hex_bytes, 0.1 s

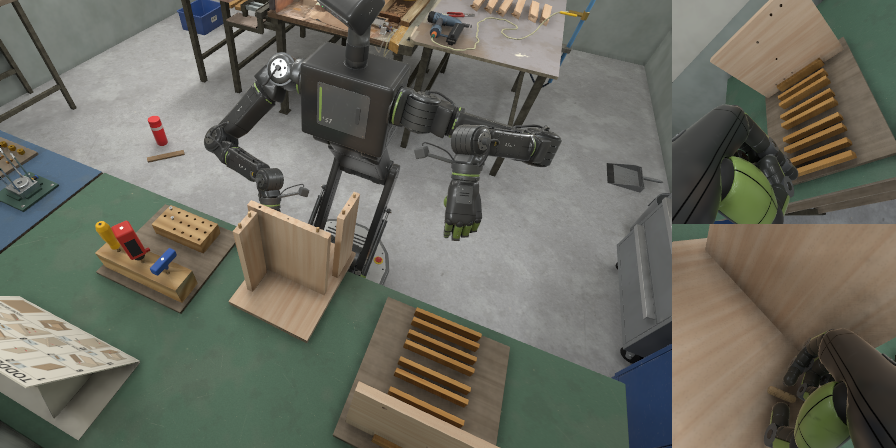R -126 960 684, 10 99 -2, -10 -1 -100, 9, tips 17 30 106, 18 64 108, 6 43 74, -10 40 67, -22 39 60. L 306 688 551, 10 100 -2, 17 0 99, 0, tips 21 -44 81, 18 -47 124, 6 -43 74, -9 -40 66, -22 -39 60. Base. Camera 1778, 4 77 64, 100 -6 0

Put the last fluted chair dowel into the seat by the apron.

800800821800800800E91800800800800800800800800800800800800800800800800800800800800800FFF800800800800800800800800800800800800800800800800800800
